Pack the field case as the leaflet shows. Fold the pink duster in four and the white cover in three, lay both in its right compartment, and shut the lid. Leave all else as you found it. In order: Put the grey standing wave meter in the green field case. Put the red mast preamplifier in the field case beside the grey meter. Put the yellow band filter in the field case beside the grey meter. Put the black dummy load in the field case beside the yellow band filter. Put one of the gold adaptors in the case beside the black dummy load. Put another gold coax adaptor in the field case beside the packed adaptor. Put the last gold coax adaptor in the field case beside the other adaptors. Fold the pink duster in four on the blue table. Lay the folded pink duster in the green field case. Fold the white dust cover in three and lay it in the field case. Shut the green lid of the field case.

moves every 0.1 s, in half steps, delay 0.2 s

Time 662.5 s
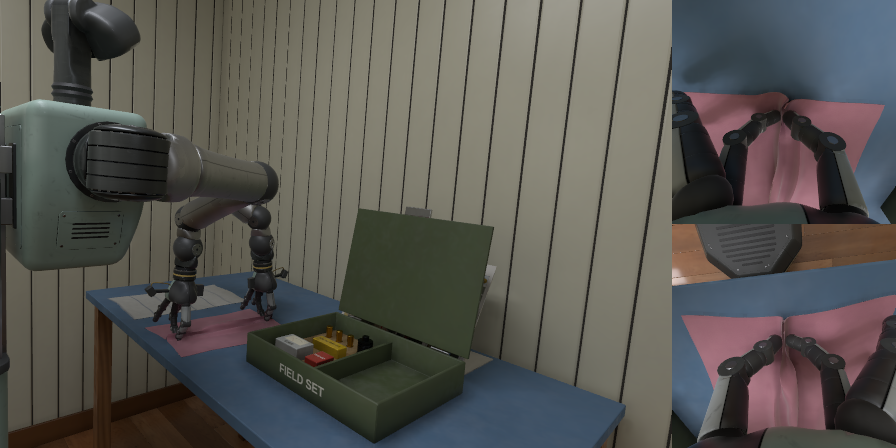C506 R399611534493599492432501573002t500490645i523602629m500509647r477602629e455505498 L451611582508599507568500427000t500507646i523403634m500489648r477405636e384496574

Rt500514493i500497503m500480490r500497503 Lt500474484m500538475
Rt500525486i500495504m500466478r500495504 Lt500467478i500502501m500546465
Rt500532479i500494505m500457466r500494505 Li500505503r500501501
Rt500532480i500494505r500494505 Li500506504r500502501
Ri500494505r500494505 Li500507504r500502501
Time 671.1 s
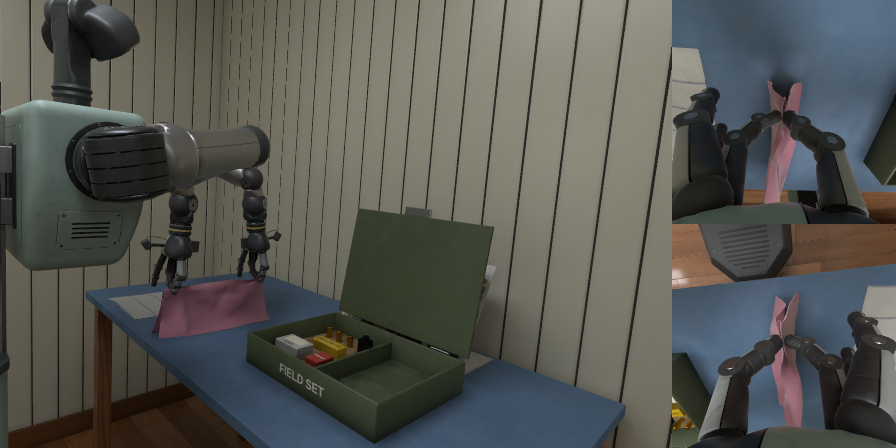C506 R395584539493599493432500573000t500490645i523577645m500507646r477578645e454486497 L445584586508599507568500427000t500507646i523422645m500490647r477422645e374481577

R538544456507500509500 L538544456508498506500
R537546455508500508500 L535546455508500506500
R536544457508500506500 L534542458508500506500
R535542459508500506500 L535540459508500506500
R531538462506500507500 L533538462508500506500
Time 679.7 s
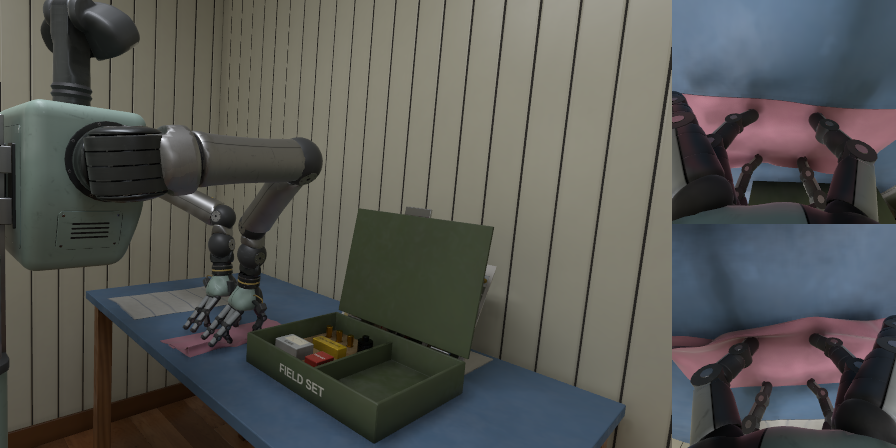C506 R442612537491599509427500431058t500462645i523603629m500537646r477600631e480492481 L425612555508599491573500569057t500538645i523397629m500463646r477398629e356510585

Rt500505500m500495501 Lt500495500m500505500
Rt500505500
Rt500505500 Lt500495500m500505500
Rt500505500m500495500
Rt500505500 Lt500495500m500504500
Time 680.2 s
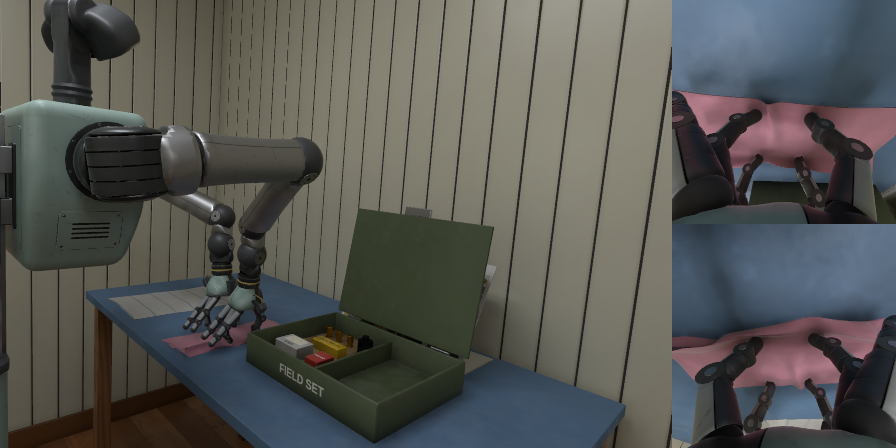C506 R442612537491599509427500432050t500468645i523603629m500536646r477600632e480492481 L425612555509599491573500569047t500532645i523397629m500467646r477398629e356510585

Rt500505500 Lt500495500m500504500
Rt500505500m500496501 Lt500495500
Rt500505500m500496501 Lt500495500m500504500
Rt500505500m500496501 Lt500495500m500504500
Rt500505500m500496500 Lt500495500
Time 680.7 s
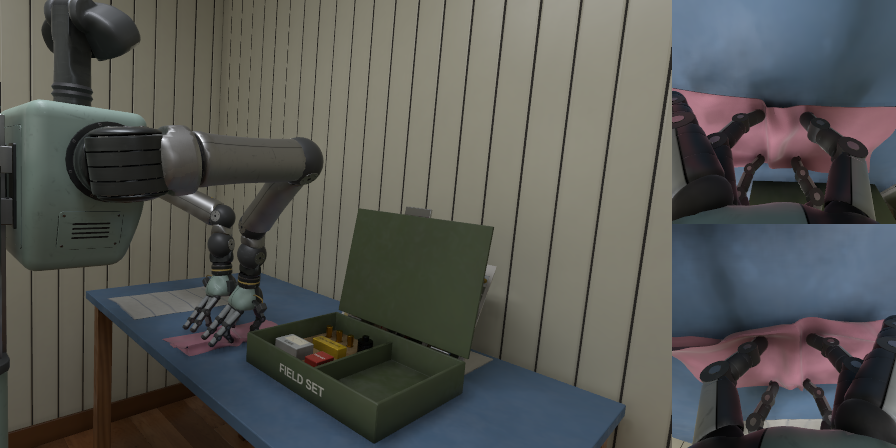C506 R442612537492599509427500432042t500473645i523603629m500533646r477600632e480492481 L425612555509599492573499569038t500527645i523397629m500471646r477398629e356510585

Rt500505500m500495500 Lt500495500m500504500
Rt500505500 Lt500495500
Rt500505500 Lt500496500m500504500
Rt500505500m500496501 Lt500496500
Rt500505500 Lt500496500m500504500
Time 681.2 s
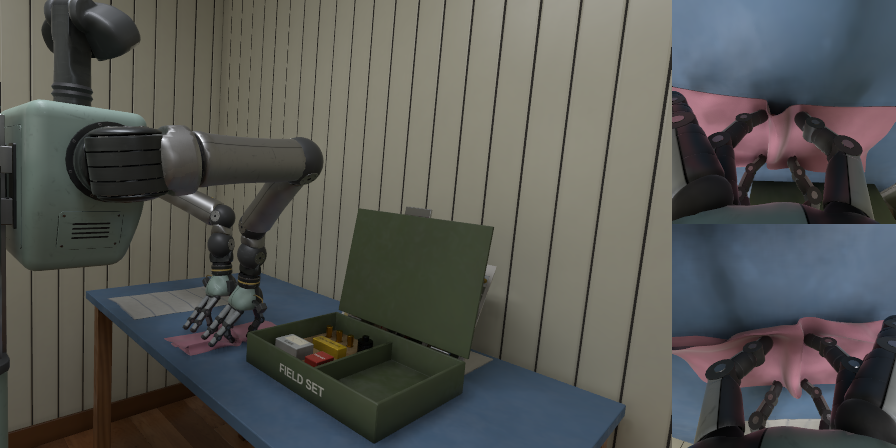C506 R442612537492599509427500432033t500479645i523603629m500530646r477600632e480492481 L425612556509599492573499569028t500520645i523397629m500475646r477398629e356510585

Rt500505500m500496500 Lt500496500
Rt500505500m500496500 Lt500496500m500504500
Rt500505500m500496500 Lt500496500
Rt500505500m500496500 Lt500496500m500503500
Rt500504500 Lt500496500m500504500
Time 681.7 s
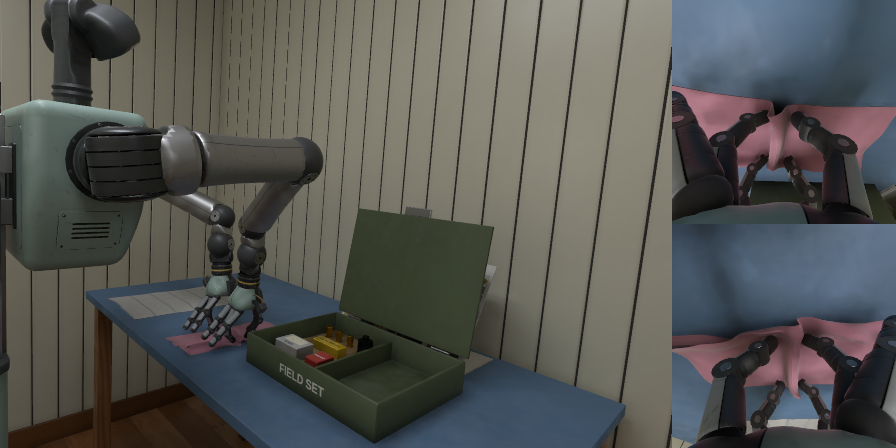C506 R442612537492599509427500432024t500485645i523603629m500527646r477600632e480492481 L425612556509599492573499569019t500516645i523397629m500479646r477398629e355510585

Rt500504500m500496500 Lt500496500
Rt500504500 Lt500496500m500504500
Rt500504500 Lt500496500
Rt500504501m500497501 Lt500496500m500504500
Rt500504501m500497501 Lt500496500
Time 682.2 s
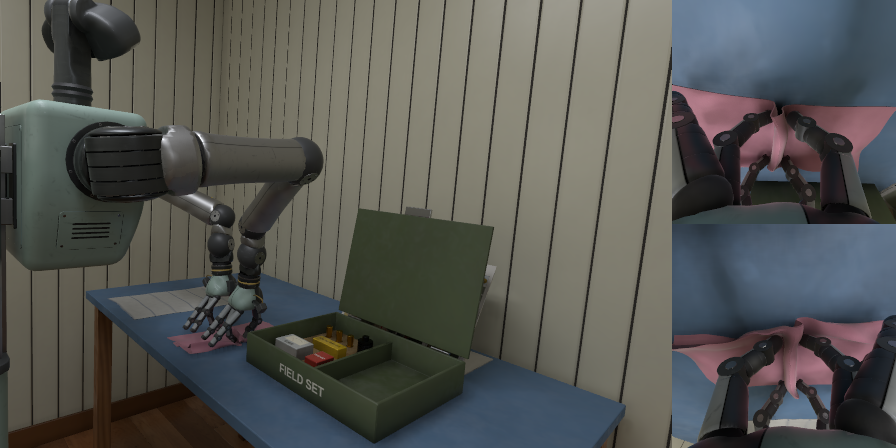C506 R443612537492599509427500432016t500491645i523603629m500524646r477600632e480492481 L425612556509599492573499569010t500511645i523397629m500483646r477398629e355510585

Rt500505500m500496500 Lt500496500m500504500
Rt500503500m500495500 Lt500496500m500504500
Rt500500499 Lt500496500m500504500
Rm500495500 Lt500496500m500504500
Rt500499500m500495500 Lt500495500m500505500
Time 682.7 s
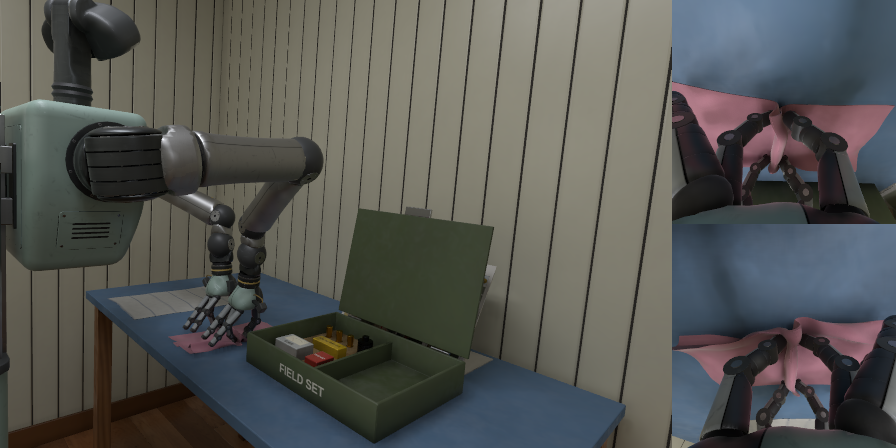C506 R442612537492599509427501432010t500495645i523603629m500523647r477600632e480492481 L425611555509599492573499569002t500507645i523397629m500486646r477398629e355510585

Rm500495500 Lt500499500m500506500
Lt500496498m500506498
Rm500499500 Lt500485492i500502502m500522489r500504503
Rt500508496i500498502m500488496r500501499 Lt500475485i500505504m500536478r500506505
Rt500518490i500495504m500472487r500499501 Lt500468478i500508506m500545467r500506505
Rt500527482i500494505m500459475r500496503 Li500506505r500506505
Rt500526482i500494505m500459474r500494505 Li500506505r500506505
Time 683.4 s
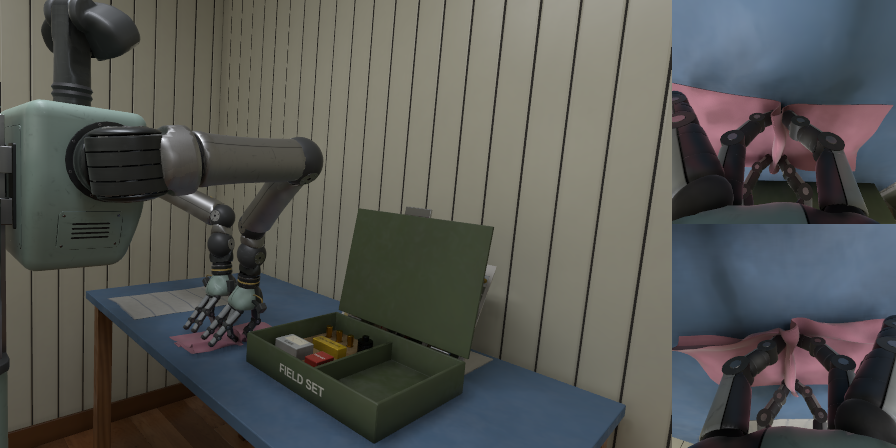C506 R442612537492599509427500432003t500496644i523602630m500517646r477599632e480492481 L425611556509599492573499569000t500505645i523401632m500488647r477402632e355510585

Ri500494505r500493505 Li500507505m500544468r500507505
Ri500494505r500493505 Lr500507504
Ri500493505 Li500504503r500507504
Rr500494504 Li500505503r500507504
Lr500507504
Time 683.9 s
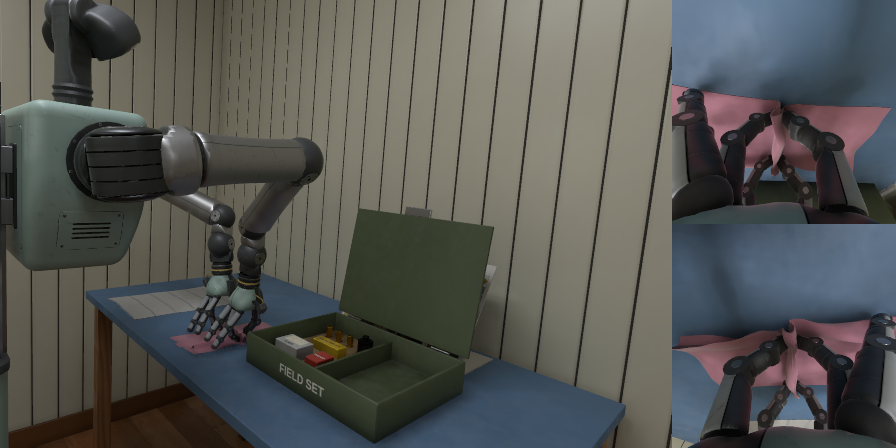C506 R443612537492599509427501432001t500497643i523593637m500516645r477591639e480492481 L425611556509599492573499569000t500505645i523411640m500488646r477412640e355510585

Ri500498501 Li500502501r500507504
Ri500497501 Li500502501
Ri500497502 Li500502501r500503501
Ri500496502
Ri500495502 Li500502501r500502500
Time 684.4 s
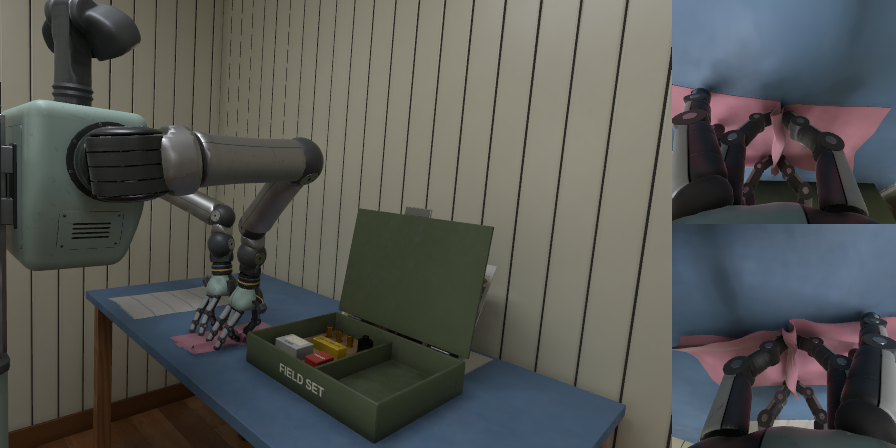C506 R443612537492599509427501432001t500497643i523586641m500516645r477586642e480492481 L425611556509599492573499569000t500505645i523415642m500488646r477420645e355510585

Ri500498501 Li500502501
Ri500497501 Li500502501
Ri500496502 Li500502501
Ri500496502
Ri500497501
Li500501500
hold
Li500502500
Li500503501
hold
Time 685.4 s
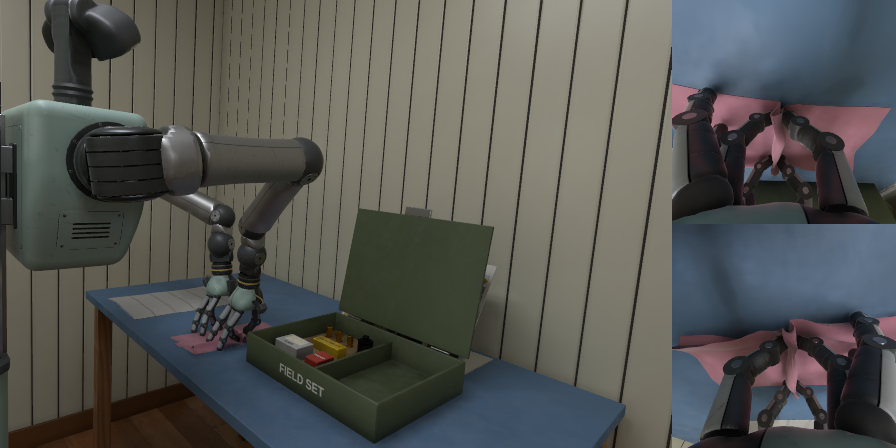C506 R443612537492599509427500432000t500497643i523578645m500516645r477586642e480492481 L425611556509599492573499569000t500505645i523421645m500488646r477423645e355510585

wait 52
Lt500469479
Rt500516489i500503499m500468482r500503498 L498502499t500479486i500496498m500535478r500495498
Rt500491499i500509495m500493496r500508494 Lt500505497i500486492m500507494r500488494
Rt500471502i500517491m500516501r500512492 Lt500526500i500482490m500481500r500482490
Rt500468503i500518489m500523503r500511492 L499500498t500533500i500482488m500473500r500481488
R501500498t500463502i500514490m500528503r500510492 Lt500535500i500488491m500471502r500485489
Rt500468500i500506495m500523502 Lt500529499m500484501
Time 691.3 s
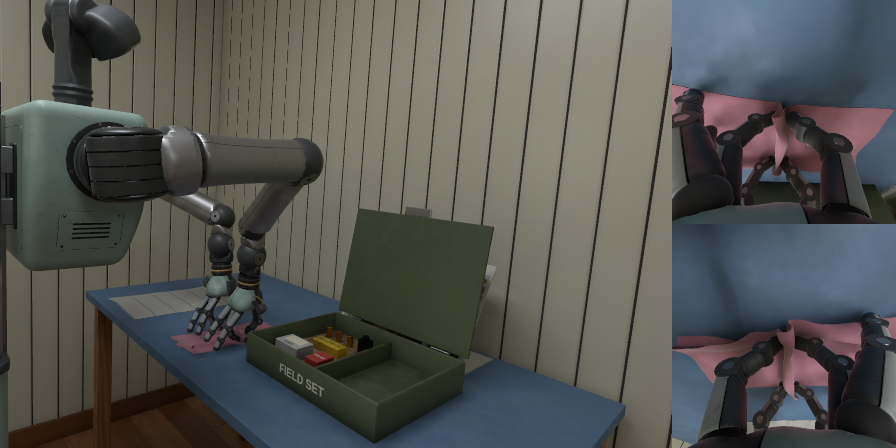C506 R442612537492599509427500432025t500481644i523595636m500523645r477596635e480492481 L425612556509599492573499569026t500521644i523403634m500476646r477405636e355510585

Rt500476498i500504496m500519501 Lt500521497m500491500
Rt500485498i500503497m500515501 Lt500503500i500497497r500497497
Rt500501500i500502498m500499501 Lt500494501
Rt500520500i500497502m500477497r500496503 Lt500491502i500497497
Rt500533496i500494505m500460489r500494505 Lm500499501
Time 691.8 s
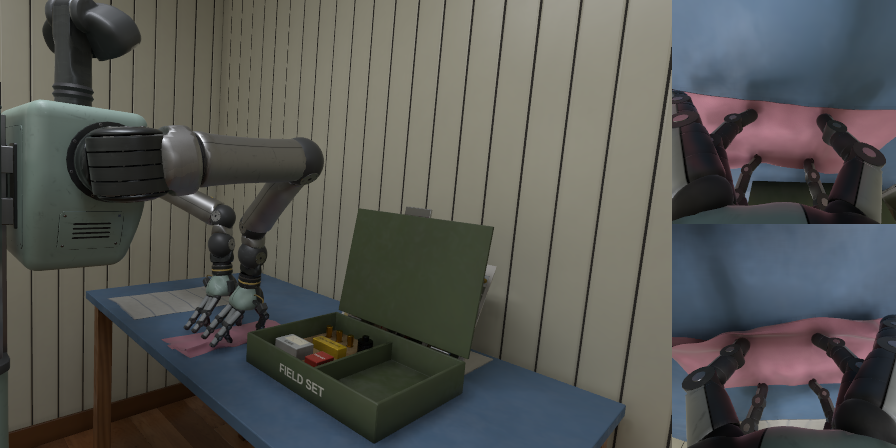C506 R443612537492599509427500432071t500451644i523602630m500539646r477602630e480492481 L425612556509599492573499569067t500545644i523400631m500461646r477400631e356510585

Rt500538491i500494505m500453480r500494505 Lt500499501i500497497r500498498
Rt500530492i500494505m500468486r500494505 Lt500486498i500499499m500522497r500500499
Rt500517496i500493505m500489498r500494505 Lt500475494i500503502m500539489r500503502
Rt500507500i500493505m500501506r500493505 Lt500471492i500505504m500542485r500505504
Rt500502501i500493504m500506507r500493504 Lt500479494i500507505m500524491r500505504
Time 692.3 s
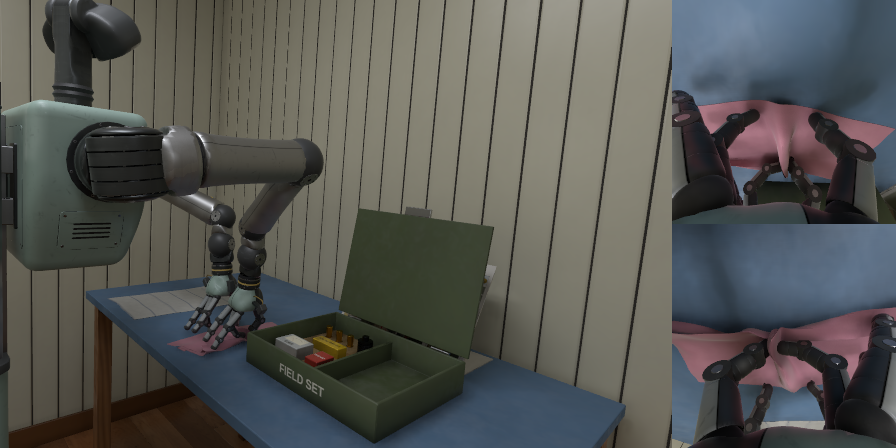C506 R443613537492599509427500432000t500483641i523594636m500500635r477594636e480492481 L425612556509599492573500569034t500530644i523402633m500479644r477403634e356510585

Rt500501501i500493504m500507506r500495503 Lt500510504i500493494m500478509r500492493
Rt500501502i500493504m500505505r500495503 Lt500520505i500489491m500465511
Ri500494503m500503503r500496502 Lt500524504m500463508r500492493
Rt500499501i500499500m500503502r500499500 Lt500515502m500482502r500494495
Rt500499501i500505497r500503498 Lm500489500
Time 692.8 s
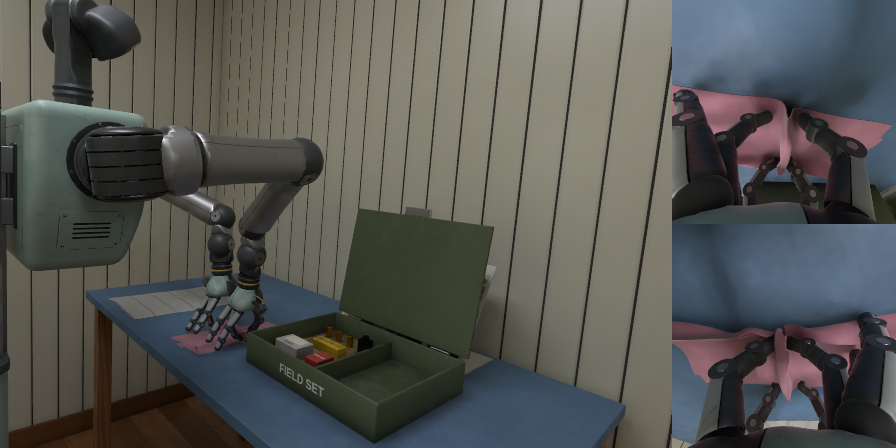C506 R443612537492599509427501432005t500485643i523583643m500508644r477585642e480492481 L425612556509599492573499569043t500531644i523400632m500470646r477403634e356510585

Ri500508495m500502501r500507496 Lt500502500m500494500
Rt500498501i500509495r500508495
Ri500508495m500502501r500507495
Ri500507496r500506496
Ri500505496r500505496
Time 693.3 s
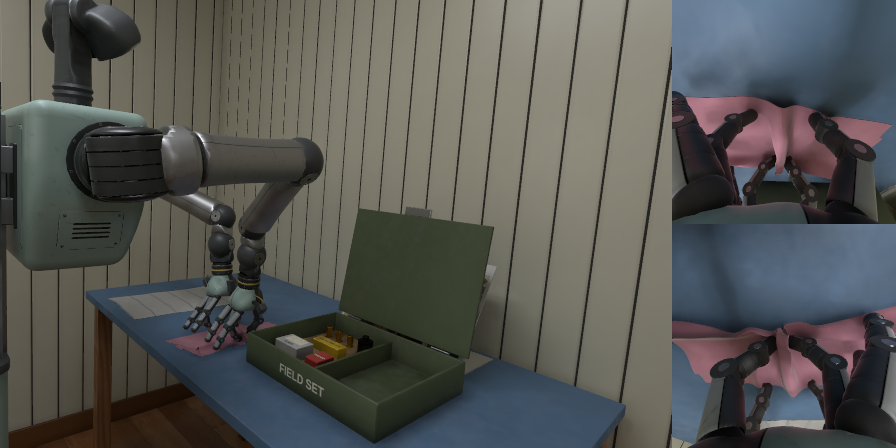C506 R443612537492599509427501432006t500485643i523592637m500509645r477592637e480492481 L425612556509599492573499569059t500538645i523397629m500461646r477398630e356510585

Ri500503497m500503502r500504497 Lm500498501
Ri500503497 Lm500499501
Rt500497501r500502498
Ri500506495r500502498
R499500498t500498501i500504497 L499500498t500499500m500499501
R499484498t500496501i500504497m500506501r500502499 L499486498t500496500m500504500
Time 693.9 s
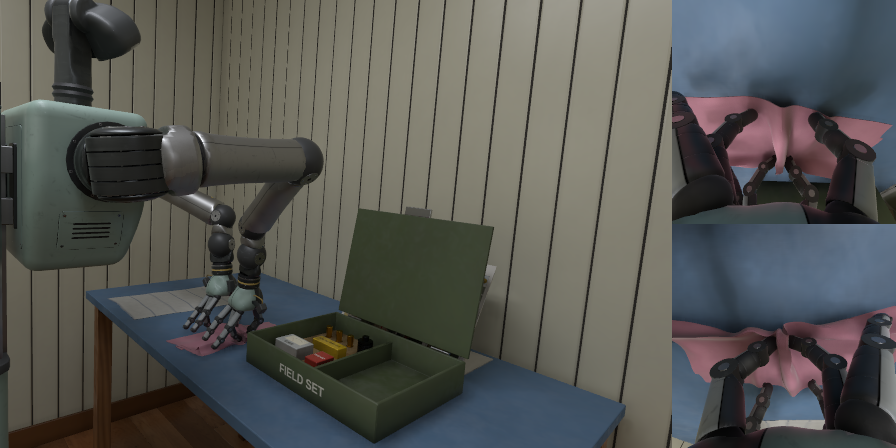C506 R443612537492599509427501432007t500484643i523595635m500509645r477598633e480492481 L425611556509599492573500569059t500538645i523397629m500462647r477398630e356510585

R499464498t500492501i500504497m500512501r500502498 L499468498t500495500m500508500e497480503
R501452496500502500500t500488501i500504496m500516501r500502498 L499454498500502500500t500495500m500506500e497472503
R499450490500506500500i500504497m500514501r500501499 L499450498500506500500t500495500m500505500e499472502
R502458483498516499500t500493500r500504496 L505458503502516501500t500497499m500504499e508474500
R503470472495528497500m500504500r500504496 L511470509505528503500t500484496i500502502m500524493r500502502e522474496
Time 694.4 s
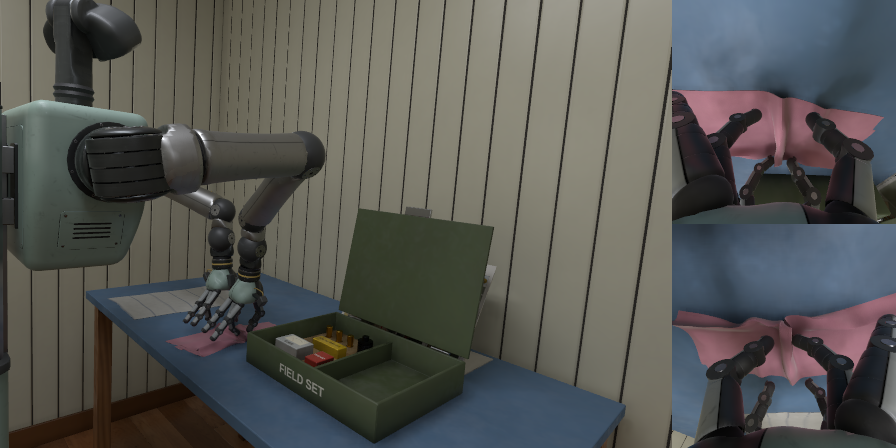C506 R443605537492599509426501432029t500476645i523600631m500522647r477599633e481486479 L425605556509599491573500568048t500534645i523397629m500468647r477398630e354505586

R502480462495540497500r500504496 L519478516505540505500t500498500i500501500m500502500r500500499
R498484455495548497500r500502498 L524482520505548505500t500492499i500501501m500509498r500501500
R493486450493552498500 L528484519507552504500t500504502i500498498m500491503r500498498
R487484452493552498500i500502498e503496495 L534484518509552502500r500498498
R482488455491552498500e498496501 L539486514509550502500
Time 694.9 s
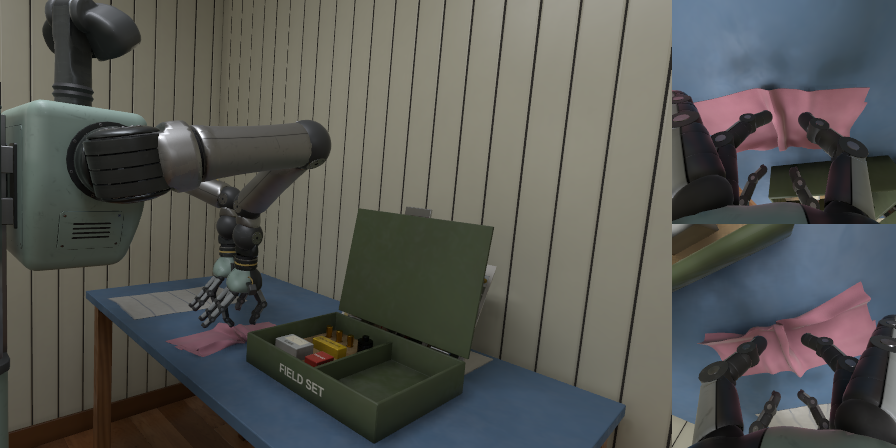C506 R443598528497600507408500460040t500471645i523601631m500528647r477599632e485483475 L429598560503600493592500540028t500525644i523400632m500479645r477401633e362498584

R476490459492550500500r500502498 L543488513509550502500
R471492462492550500500 L549492512508552500500
R468496467492550500500 L552494509508550500500t500501500r500497498
R463502471492552502500r500502498 L556498501508550498500
R460504476492552502500 L561502496508550498500r500496496
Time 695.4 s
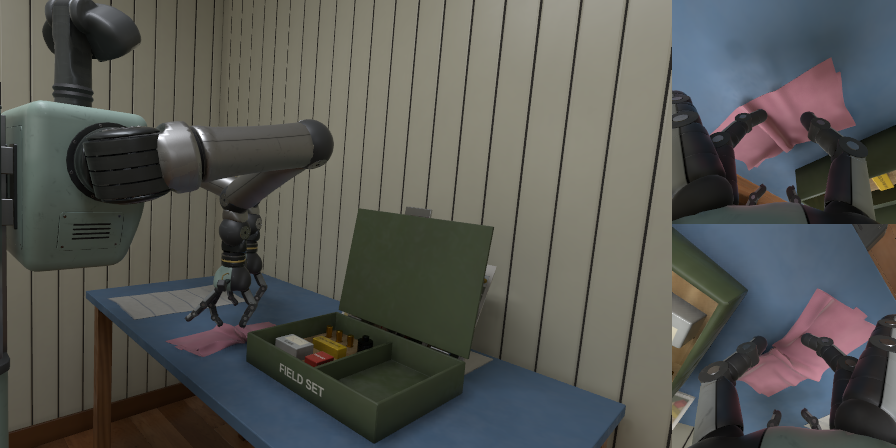C506 R437595517500600500400500508040t500471645i523601631m500528647r477597634e484484475 L441595565500600500600500492038t500529645i523399631m500473647r477402633e376494578

R457506481492552502500 L566504490507552496500
R453506486493550504500e486522518 L567504486507552496500
R457506493495548504500 L561504481507548496500
R458504499495544504500 L558504476507544494500
R468504503497536503500r500505496 L548504477505534495500
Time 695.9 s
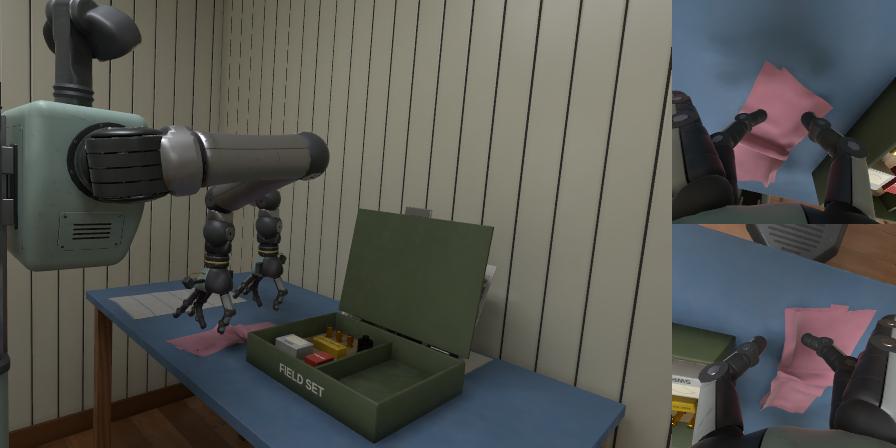C506 R426597512496600494415500553040t500471645i523601631m500528647r477595635e481490480 L458596563503600505585500447039t500529645i523399631m500472647r477398629e391493569

R474504503499526502500 L535502482503526497500
R486500502499514502500 L518500489503514497500
Rr500504496
Rr500503497
R498500499500500500500r500503497 L498498499500500500500
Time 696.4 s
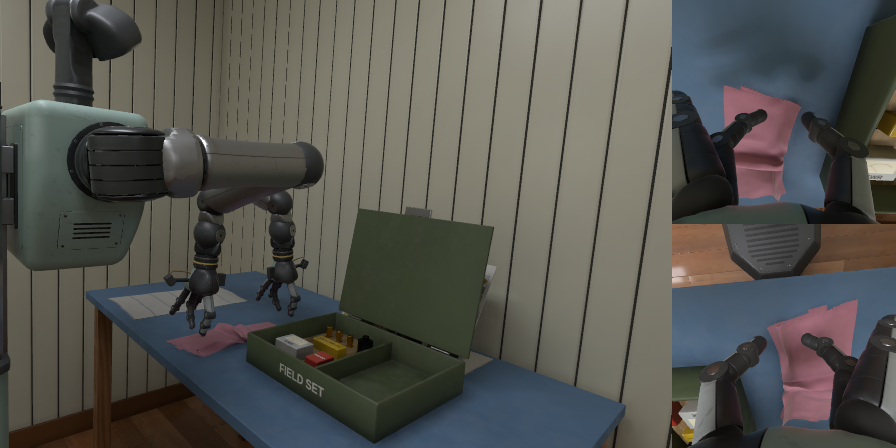C506 R419598513492599493431500573040t500471645i523601631m500528647r477600632e480494481 L468597559508599507569500427039t500530645i523399631m500472647r477398629e397493564

hold
hold
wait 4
L498500499
hold
hold
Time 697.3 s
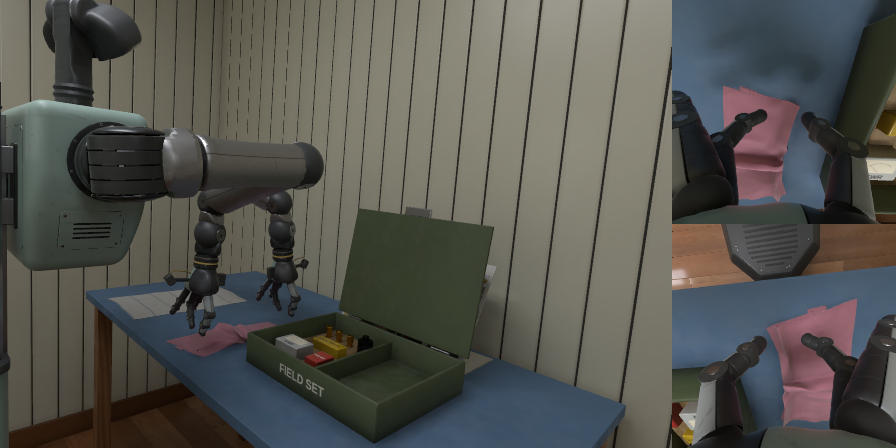C506 R419598513492599493431500573040t500471645i523601631m500528647r477599632e480494481 L468597559508599507569500427039t500530645i523399631m500472647r477398629e397493564

hold
R508510500 L495508491
R517522502 L493520483
R523532502 L492532477
R526534505 L491536474
R521532502499498498500 L491534475
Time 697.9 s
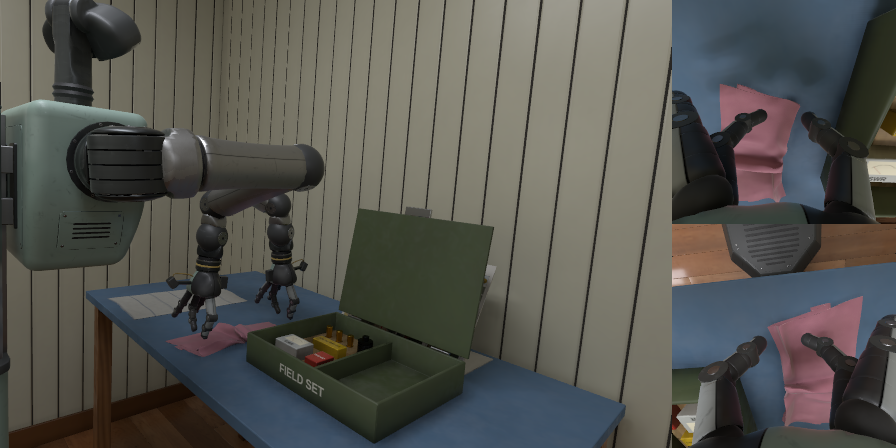C506 R422601513492599492431500573040t500471645i523601631m500528647r477599632e481497480 L467601557508599507569500427039t500530645i523399631m500472647r477398629e397495564

R515528502 L493528481
R508526500e499512502 L495526489499498498500
R502526499 L496524495
R499520498 L498520499500500500500
R499514498 L499514498
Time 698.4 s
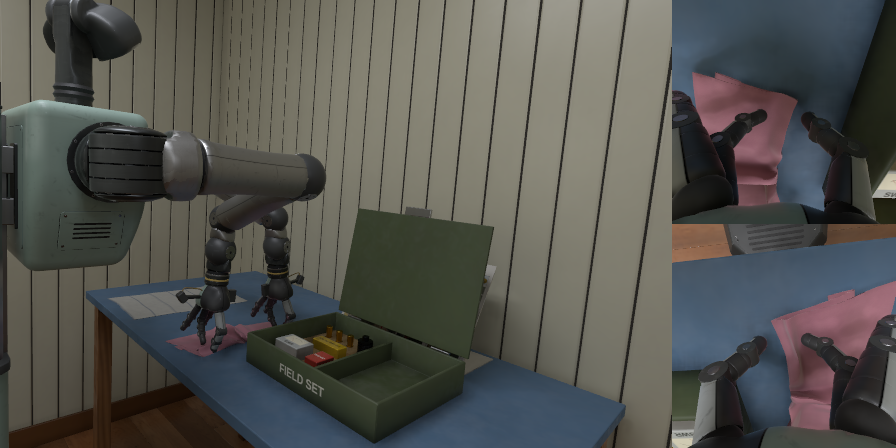C506 R426610514493599492431501572040t500471645i523601631m500528647r477599632e481501481 L466610553508599507569499428039t500530645i523399631m500472647r477398629e398501563

R499510498 L499510498
R501512498 L499512498
R501512498
hold
R501512498m500502502
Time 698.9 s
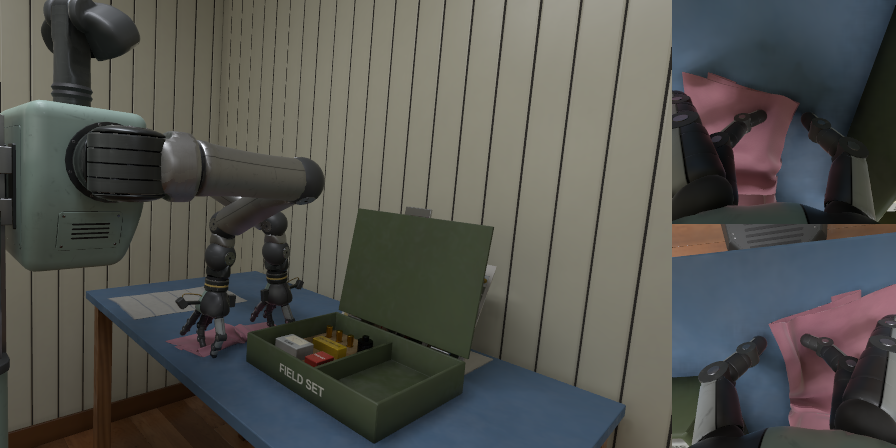C506 R426612514493599493431500572039t500470645i523601631m500527645r477599632e481502480 L466612553508599508569500428039t500529645i523399631m500472646r477398629e399502562

Rt500500501
Rm500503502
Lm500499502
Rt500501501i500502498m500501502 Lt500498500i500498498m500500502
R501508496t500504500m500497501 L500506500t500495500m500503501
R501504496t500505500 L500500500m500504501
R499504496t500505500i500502498m500496501 Lt500495500i500498498m500504501
Rt500505500 Lt500495500m500504501
Rt500505500m500496501 L499500498t500495500m500504501
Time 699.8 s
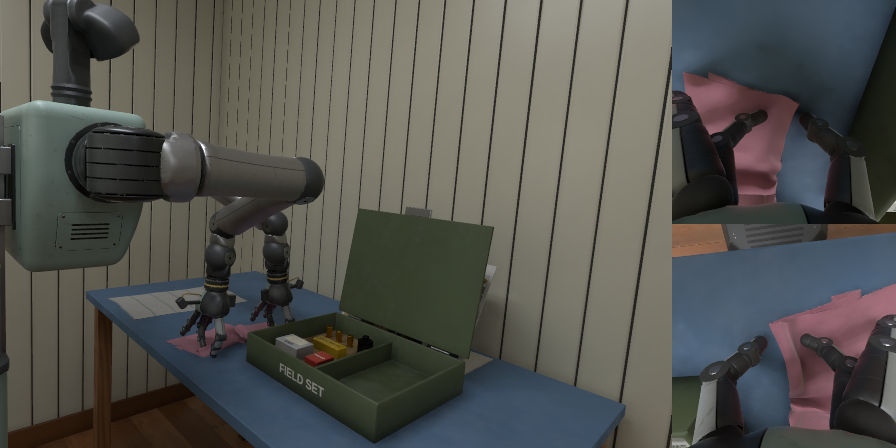C506 R426612514493599492431501572035t500473645i523600631m500526646r477599632e481502480 L466612553508599508569500428033t500526645i523400631m500474646r477398629e399502562

Rt500505500m500496501 Lt500495500m500505500
Rt500505500m500496501 Lt500495500m500505500
Rt500505500m500496501 Lt500495500m500505500
Rt500505500m500495500 Lt500495500m500505500
Rt500505500m500495500 Lt500495500m500505500
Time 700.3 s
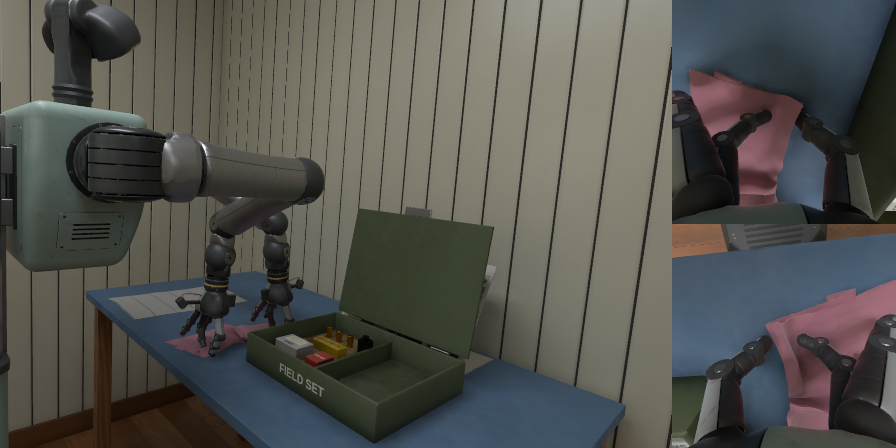C506 R426612514493599493431500572025t500479645i523600632m500522646r477599632e481502480 L466612553508599507569500428021t500519645i523400631m500479646r477398629e398502563

Rt500505500m500495500 Lt500495500m500505500
Rt500505500 Lt500495500m500504500
Rt500506500m500496501 Lt500495500m500504500
Rt500506500m500496501 Lt500495500m500504500
Rt500506499m500496500 Lt500494500m500504501
